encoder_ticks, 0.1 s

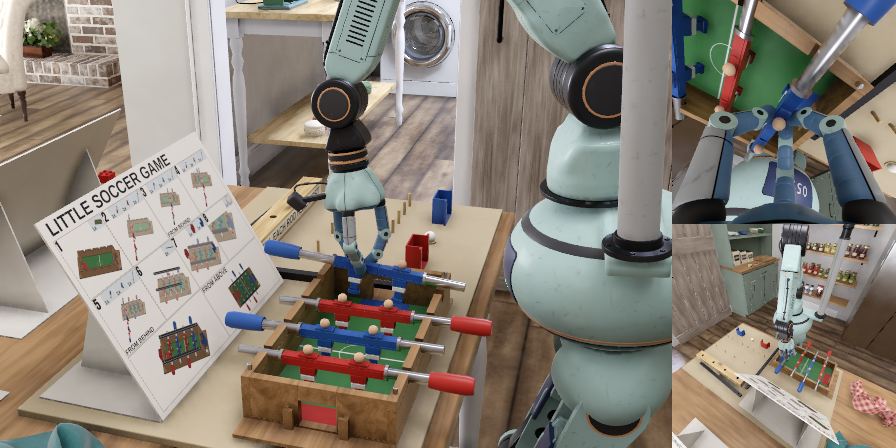R joints -16 28 129 16 27 93, 313 133 115, -17 11 -98, -3 -99 -10, 6, tips 0 -19 146, 7 5 143, -4 5 145. Torso joints 315. Base. Camera 38 1245 661, 25 -89 -39, -96 -27 -2
1863,2370,3514,2232,2353,3104,6,0,-19,146,7,5,143,-4,5,145,315,0,0,2048

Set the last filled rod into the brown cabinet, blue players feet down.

1864,2376,3506,2230,2364,3109,8,0,3,134,-12,-8,129,13,-13,130,315,0,0,2048
